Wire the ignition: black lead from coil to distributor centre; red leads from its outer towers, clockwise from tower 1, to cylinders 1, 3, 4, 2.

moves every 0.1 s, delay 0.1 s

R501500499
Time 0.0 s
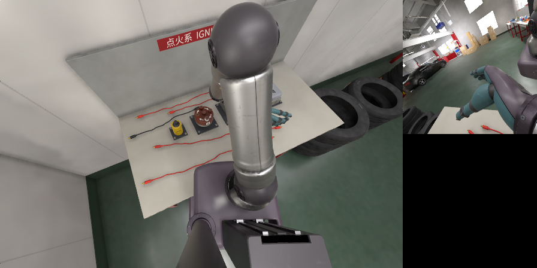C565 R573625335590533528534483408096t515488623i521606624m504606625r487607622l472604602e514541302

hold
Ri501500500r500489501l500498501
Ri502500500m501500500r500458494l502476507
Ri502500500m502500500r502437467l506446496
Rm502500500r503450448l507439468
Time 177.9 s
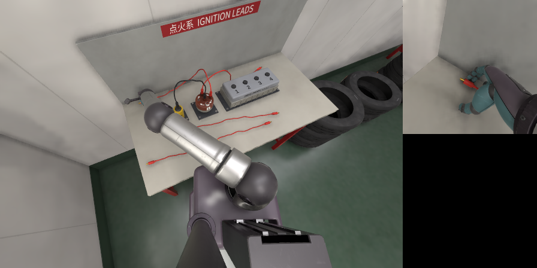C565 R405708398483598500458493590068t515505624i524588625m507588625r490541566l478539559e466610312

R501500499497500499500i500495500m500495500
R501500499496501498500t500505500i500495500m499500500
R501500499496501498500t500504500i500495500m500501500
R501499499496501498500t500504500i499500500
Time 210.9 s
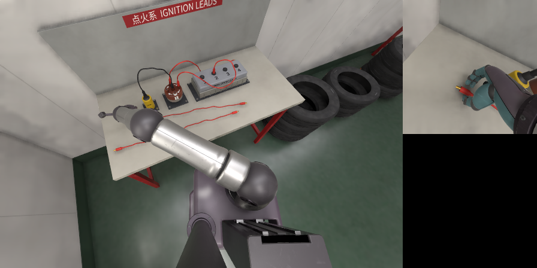C565 R389707370485599497483500599028t515525624i524568625m507568625r490540566l478539560e460603301

hold
hold
hold
hold
R500500499t500504500i500496500m500496500
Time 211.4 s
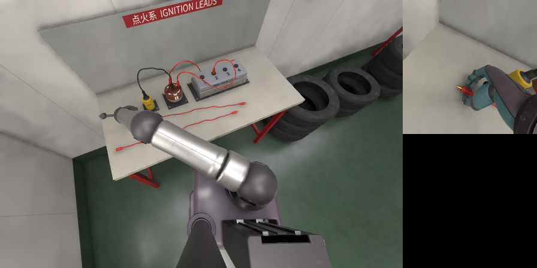C565 R389708370484599498483500599028t515525624i524568625m507568625r490540566l478539560e460604300

R500500498500501500500
Rt500504500i500496500m500496500
R501500498t500503500i500496500m500496500
Rt500503500i500496500m500496500
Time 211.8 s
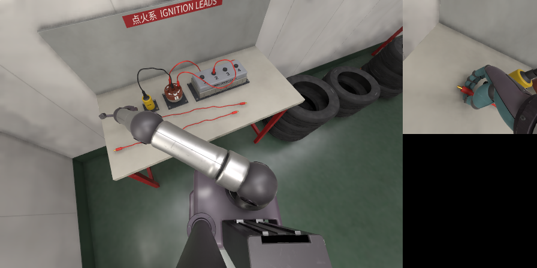C565 R389708370484599498484499599019t515530624i524563625m507564625r490540566l478539560e460604300

Rt500503500i500495500m500496500
Rt500503500i500495500m500496500
Rt500501500i500495500m500496501
Rt500502499i499499499m499500500
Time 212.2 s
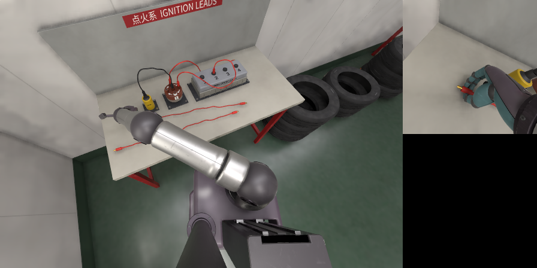C565 R389708370484599498484499599013t515531624i524559626m507560625r490540566l478539560e460604300

Rt501509498i499497499m499498499r500500498l501500499
Rt502516495i499495498m499496497r500500497l501500497
Rt502517494i499493497m500494497
Rt502516495i498491497m500493497r500500497l501500497
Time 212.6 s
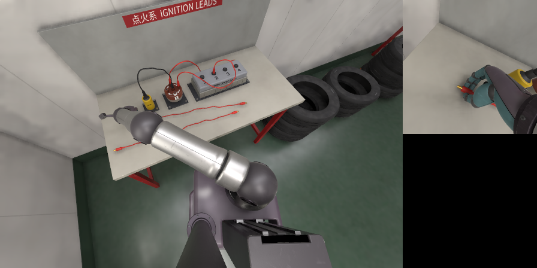C565 R389708370484599498484500599011t515534624i524559625m506560624r490540563l479539557e460604300

Rr500500497
R501497499l501500498
R501493499r500500497l500500498
R501483499
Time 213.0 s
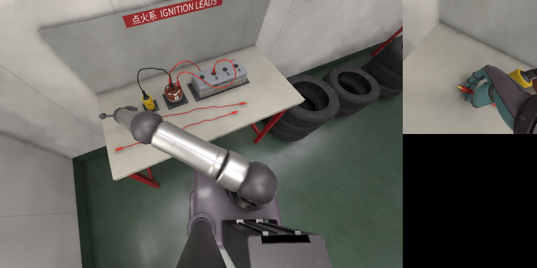C565 R389708370484599498484500599011t515533624i523559625m506559624r490540560l479539554e460604300

R501473499t501515495r500501497l500500498
R501467499
R501470499
R501478499r500501498l500501499
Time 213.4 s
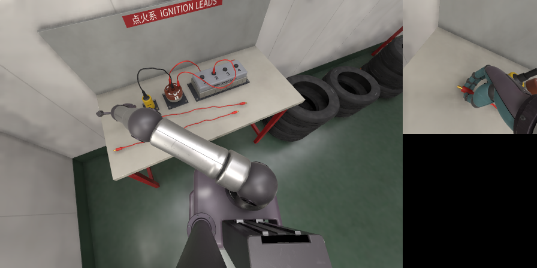C565 R389700370484599498484500599011t514533624i523559625m506560624r490541558l479539553e461598299

R501487499
hold
Rr499501499l500501499
hold
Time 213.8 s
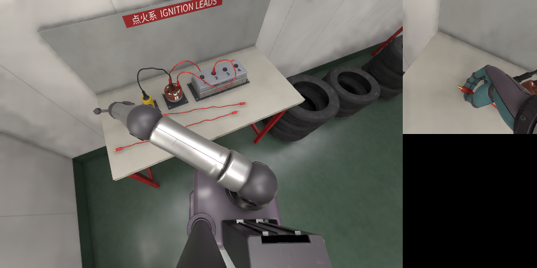C565 R389697370484599498484500599011t514533624i523559625m506560624r490542556l478541551e461595299

hold
R503496498500499498500
R505493497501498496500
R508488494502495492500e503490501
R512483491503493488500
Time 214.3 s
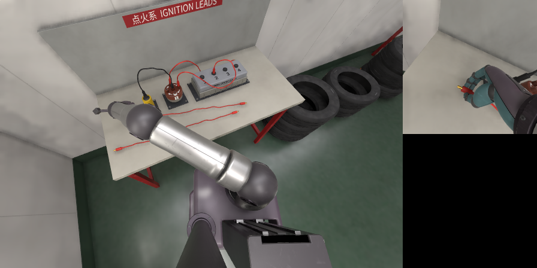C565 R390696370488599498482500598011t514533624i523559625m506560624r490542556l478541551e461594299

R516478488504491483500
R520474487505489480500
R522473487506488478500
R524473488507488478500
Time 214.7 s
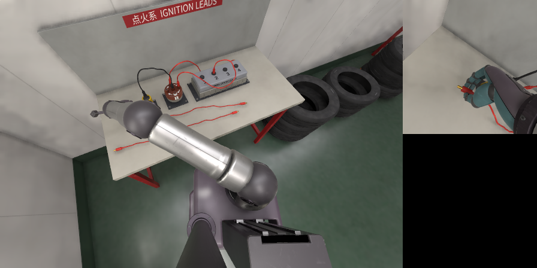C565 R395690366506600502472499596011t514533624i523559625m506560624r490542556l478541551e462587297

R526473490508488478500
R527475491509488478500
R528476493510488479500
R529477495510488479500
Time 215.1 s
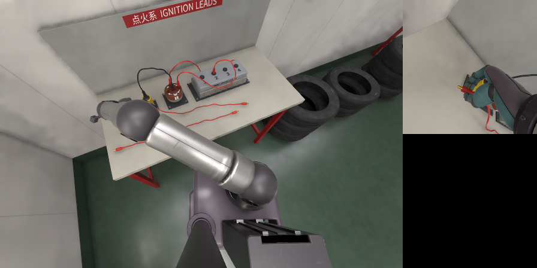C565 R403682364527595513460499591011t514533624i523559625m506560624r490542556l478541551e463581291

R531479498511488479500
R532481501512488479500
R534483504512488480500
R534485507513488480500
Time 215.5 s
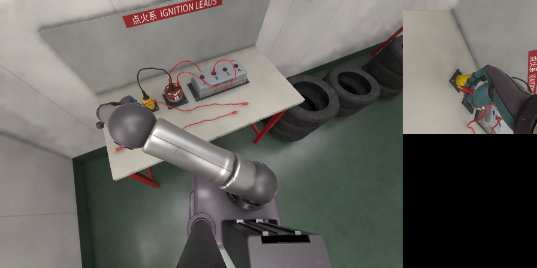C565 R413676365544585529448498585011t514533624i523559625m506560624r490542556l478541551e463576285

R534487510514488481500
R534489513515488481500
R533491515515488482500
R532493518515488482500
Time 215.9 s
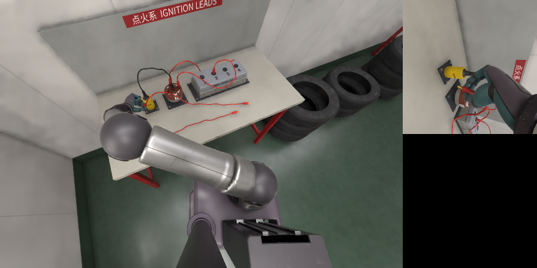C565 R424672370555570546437497578011t514533624i523559625m506560624r490542556l478541551e461575278

R530495521516488483500
R529497523517489483500
R527499526518490483500
R524500528518491483500
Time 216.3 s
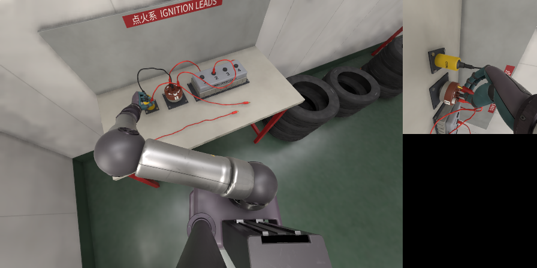C565 R432670377559551563428497569011t514533624i523559625m506560624r490542556l478541551e457582271

R522501532519494483500
R520503535519496484500
R519505541518498486500
R518507545515499488500
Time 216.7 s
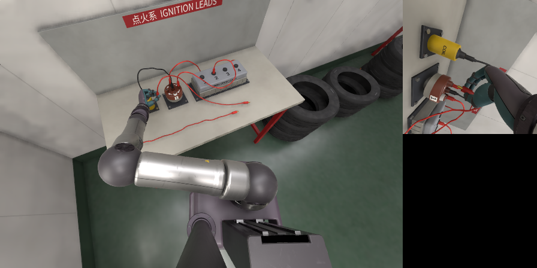C565 R439670388562527574424497565011t514533624i523559625m506560624r490542556l478541551e452597270

R517507547512499491500
R515508546508500494500
R512508538
R509508530502500498500
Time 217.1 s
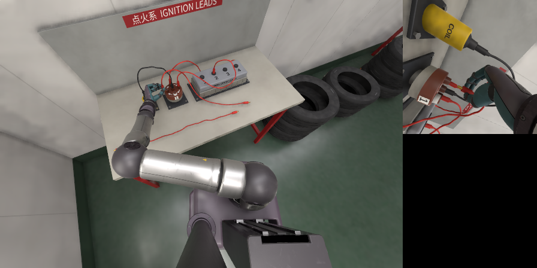C565 R443672402563514576424496564011t514533624i523559625m506560624r490542556l478541551e452609278

R506507519
R504505510
hold
hold
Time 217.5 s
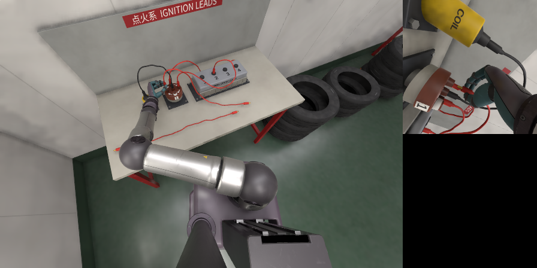C565 R444674407564513576424497564011t514533624i523559625m506560624r490542556l478541551e453612282

R501499500
hold
hold
hold
R501500498500500501500
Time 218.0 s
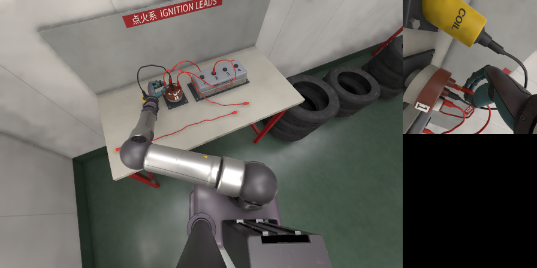C565 R444675408563513576423497564011t514533624i523559625m506560624r490542556l478541551e453612282

R501502498500500502500e501499503
R501505497
R501507497501500503500
R501508497
R501508498
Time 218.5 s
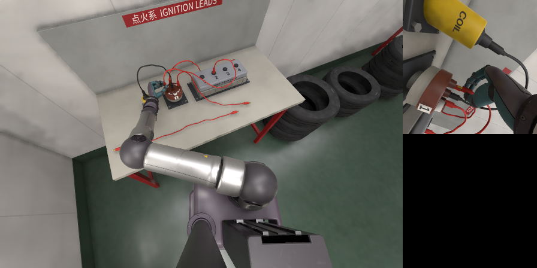C565 R444675407563514576424495564011t514533624i523559625m506560624r490542556l478541551e453612283

R501506498
R501504499500500500500
hold
hold
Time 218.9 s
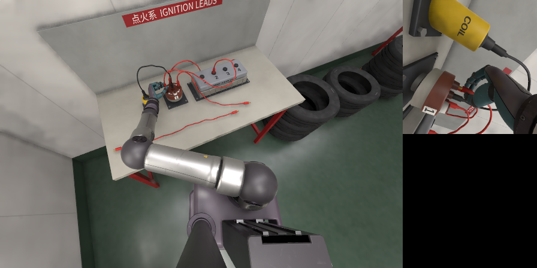C565 R444677407563514576424494564011t514534624i523559625m506560624r490542556l478541551e453613283

R502501499
hold
hold
R502503499501500503500t503520493i499489496m499490496r500501500l500501500
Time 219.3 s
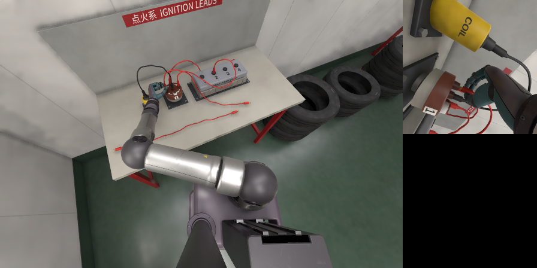C565 R444677407563514576424494564010t514534624i523559625m506560624r490542556l478541551e453613283

R503505498502500506500t506537481i497480490m499481490r500500501l501500501
R503507498504500509500t510551465i494471484m498473484
R504509497506500510500t511552464
R504510497507500510500t512552462i492475486r500501499l500501500
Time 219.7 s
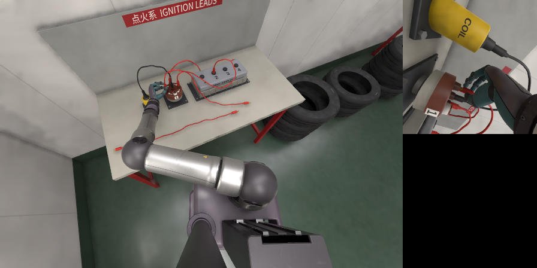C565 R444678407562516577424488564008t512534623i526556624m504559624r490542557l479541552e453616282

R504511497508500510500t512551463i493473485m499472482l500501499
R504511497507500510500t513550464
R504512498506500509500t514549465i494471484m498470480
R503513498504500507500
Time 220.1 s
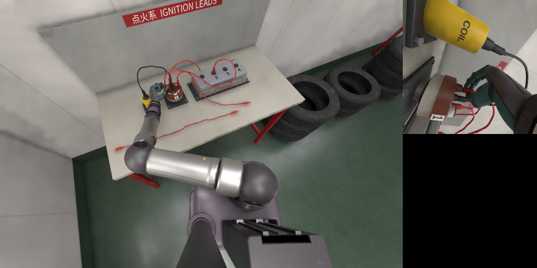C565 R444680407560515578426475562007t510537622i523557625m506561625r490543556l478542551e452622282

R503513499
R503513499500501502500t515549464i494472484m498471482
R504512499498501500500
R504507499494501494500
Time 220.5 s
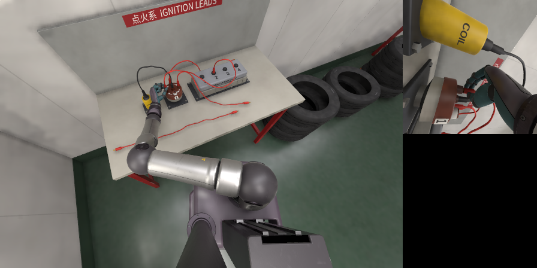C565 R444681407559515579427469561006t507539621i524556625m506563626r490543556l478542551e453624282

R503500499490500488500
R502496500486500483500
R501494500486500482500
R501494500490500486500
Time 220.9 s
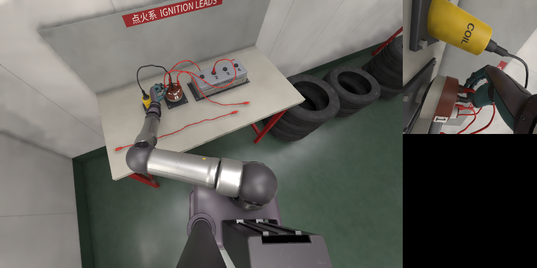C565 R444681407561515578425482563006t509538622i525557625m507562626r490543556l478542551e453619283

R501493500494500491500
hold
Rt511549463m498473483
hold
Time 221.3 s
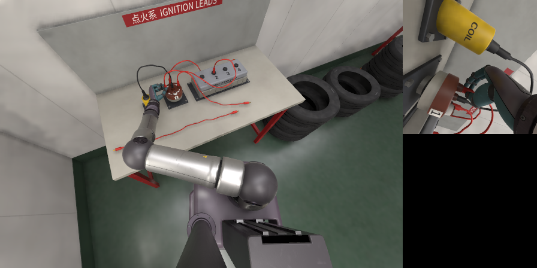C565 R444680407563515576423494564007t512537623i525558625m507560625r490543556l478542551e453615283

hold
R501496499t507542475i494477489m499479489
R501497499500500500500t502516494i498492497m500492497
Rt500499500i500501500m501501500
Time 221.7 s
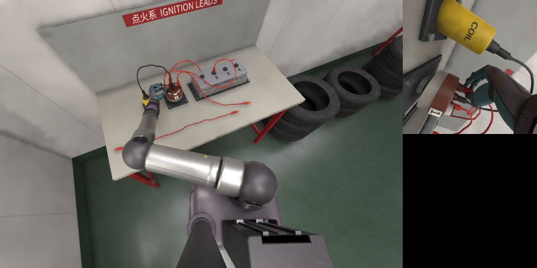C565 R444680406563515576423494564008t512536623i525558626m505561626r490543556l478542551e453615283

Rt500497500i500503500m501503500
R499498496t499496499i500504499m500505499
R496499491t500490500i500510499m500510499r500498503l500498504
R490498481t501490501i499508500m500506500r500499503l500499503
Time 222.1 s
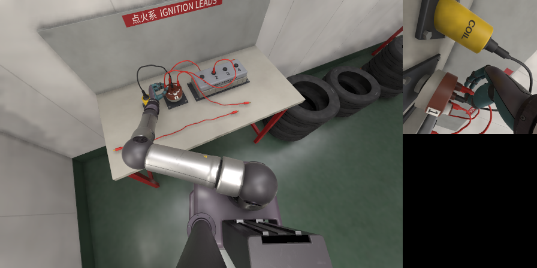C565 R443679406563515576423494564020t512531623i525564625m506567625r490543557l478541552e453614283

R485494469499500501500t502494501m500502500r500498507l501498506
R481489455496501502500t502499501i499500500m500498500r500500504l500500503
R479486443493502503500i499499500r500500502l500500503
R479482436488504506500r500500502l500500502
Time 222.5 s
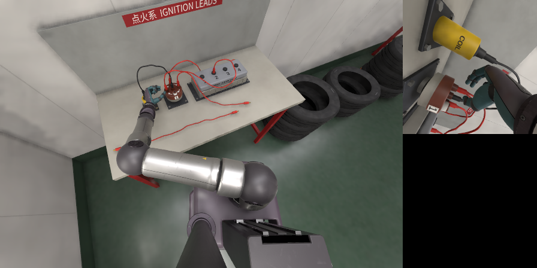C565 R438677396563518576424495565029t515525624i524568625m506569625r490541562l478540557e452608276

R480481434485505508500
R480482437483506511500r500500502
R481483441482506514500r500500502l501500501
R481485447482506515500
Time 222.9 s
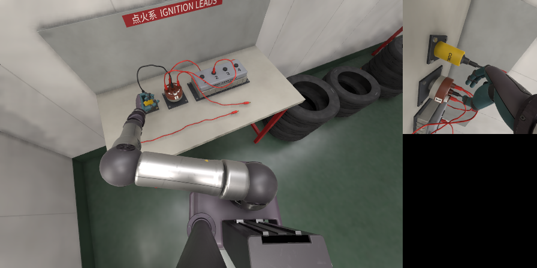C565 R432673377564536568428498569028t515525624i524568625m506568625r490541565l478540559e454590268

R482486453482506516500r500499501l501499501
R485489462485506514500r500499501
R490491472489505511500
R494494483
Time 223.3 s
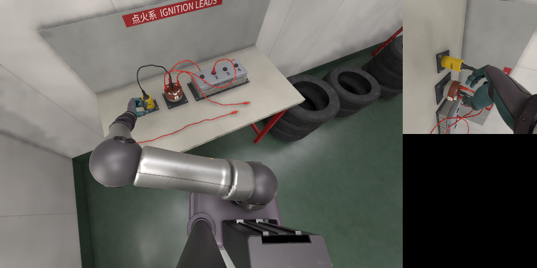C565 R427670364561556557432499573028t515525624i524568625m506568625r490540566l479539560e459577267

hold
hold
hold
R501499499
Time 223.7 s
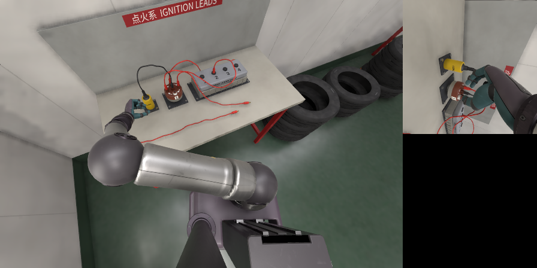C565 R426669361560559554433500574028t515525624i524568625m506568625r490540566l479539560e460575267

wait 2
R499499497498500501500
R496500494497501503500
R491500489494503507500
R486500484492505510500
R481501479489506514500
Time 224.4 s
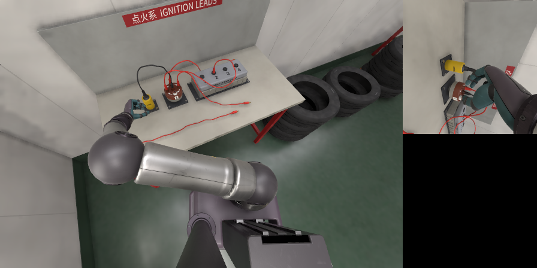C565 R424670359559563551434500575028t515525624i524568625m506568625r490540566l479539560e461574268

R477502475487507517500
R476502473486508519500
R474503472485508520500
R474504472485509520500
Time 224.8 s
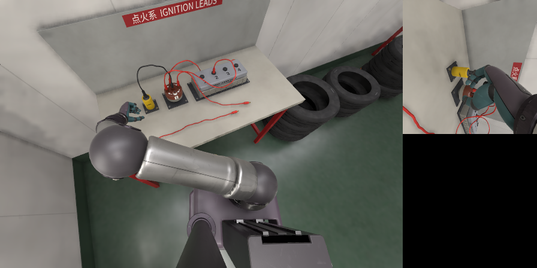C565 R417671352550578538440499580028t515525624i524568625m506568625r490540566l479539560e463570271

R475506472486509520500
R476509473486509520500
R475510474487508521500
R476513475487508521500
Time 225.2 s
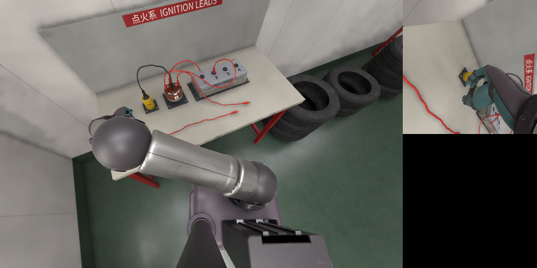C565 R409674343535591522447500585028t515525624i524568625m506568625r490540566l479539560e465568273

R477514476488509522500
R477517476489509522500
R478520477489509522500
R477523477490508522500
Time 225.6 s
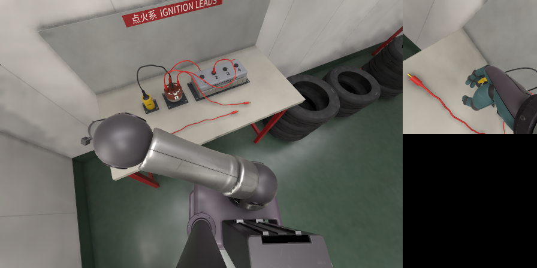C565 R400679335515599508455500589028t515525624i524568625m506568625r490540566l479539560e464569273

R477525477490508521500
R477526477492507519500
R477526478493506516500
R481522482495504512500
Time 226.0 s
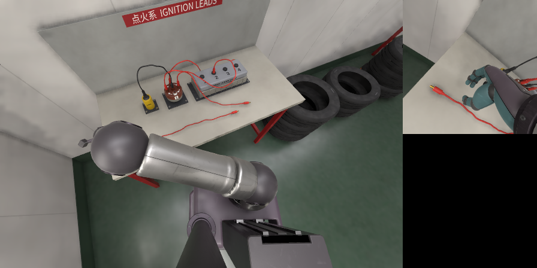C565 R392687328494600497463500593028t515525624i524568625m506568625r490540566l479539560e461574270

R485517485497503508500
R491510491
hold
hold
